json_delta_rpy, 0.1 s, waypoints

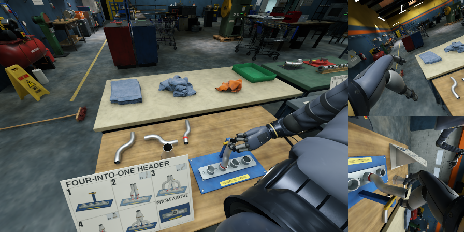R 280 -468 971, 70 12 -70, -18 98 -1, 43, tips 15 18 124, 24 76 126, 7 76 125, -10 42 59, -22 41 53. L 559 320 1323, 33 -38 -87, -89 20 -42, 96, tips 15 12 123, 23 -106 124, 6 -106 125, -10 -40 66, -21 -39 60. Base. Head -32 42. Camera 122 -45 1449, 63 -39 -66, -53 -85 0

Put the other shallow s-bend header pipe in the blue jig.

{"right": {"position": {"x": -24.3, "y": -20.2, "z": 20.0}, "rotation": {"roll": 3.0, "pitch": 2.2, "yaw": -4.3}, "grip": 0.46, "thumb": {"thumb_x": 0.0, "thumb_y": -1.5, "thumb_z": -0.1}, "index": {"index_x": 0.2, "index_y": 1.5, "index_z": -0.1}, "middle": {"middle_x": -0.7, "middle_y": 0.5, "middle_z": 0.0}, "ring": {"ring_x": 0.0, "ring_y": -1.1, "ring_z": 4.8}, "little": {"little_x": 0.2, "little_y": 0.5, "little_z": 3.9}}, "left": {"position": {"x": -0.2, "y": 1.1, "z": -0.7}, "rotation": {"roll": -0.5, "pitch": 0.0, "yaw": 0.3}, "thumb": {"thumb_x": 0.0, "thumb_y": -0.3, "thumb_z": 0.1}, "index": {"index_x": -0.1, "index_y": -0.1, "index_z": -0.1}, "middle": {"middle_x": 0.1, "middle_y": 0.0, "middle_z": 0.0}, "ring": {"ring_x": -0.1, "ring_y": 0.6, "ring_z": 0.5}, "little": {"little_x": 0.2, "little_y": -0.2, "little_z": -0.1}}}
